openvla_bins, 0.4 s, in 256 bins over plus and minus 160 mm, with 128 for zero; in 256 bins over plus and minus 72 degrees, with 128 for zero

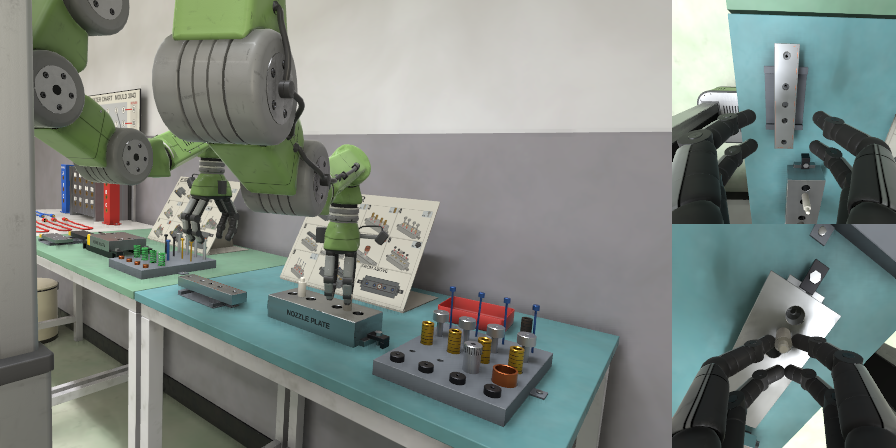R 7 142 881, -5 99 12, -12 11 -99, 16, tips 18 -16 147, 18 16 147, -18 7 144, -18 -7 144. L -302 28 1053, -6 99 12, 62 -6 78, 60, tips 18 38 147, 18 -38 147, -18 -38 147, -18 38 147. Base. Camera 299, 6 -99 -12

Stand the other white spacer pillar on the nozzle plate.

129 120 127 128 128 128 52 128 124 128 128 132 127 128 136 130 128 120 130 128 128 128 128 128 128 122 128 128 128 128 128 128 128 128 128 128 128 128 128 128 128
